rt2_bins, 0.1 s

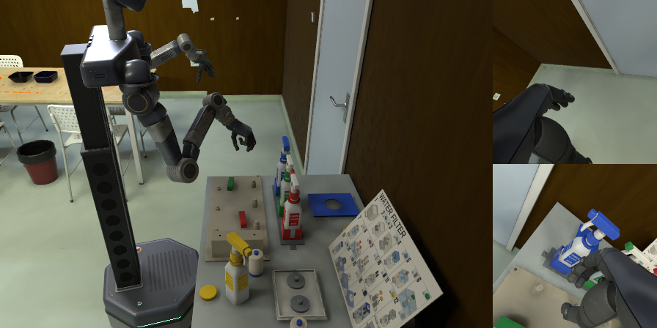R 458 -99 209, -1 -3 -100, 95 -31 0, 30, tips 14 24 124, 23 69 126, 6 69 125, -10 40 66, -21 39 59. L 412 500 313, 0 0 -100, -79 -62 0, 96, tips 15 12 123, 21 -106 124, 4 -106 125, -13 -107 122, -28 -104 102. Base. Camera 104 -1419 986, 23 82 -53, 96 -27 0

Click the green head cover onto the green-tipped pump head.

0 119 132 114 130 127 128 177 128 128 128 128 128 128 128 128 128 128 128 128 128 128 128 128 128 128 128 128 128 0 128 128 128 128 128 128 128 128 128 128 128 128 128 128 128 128 128 128
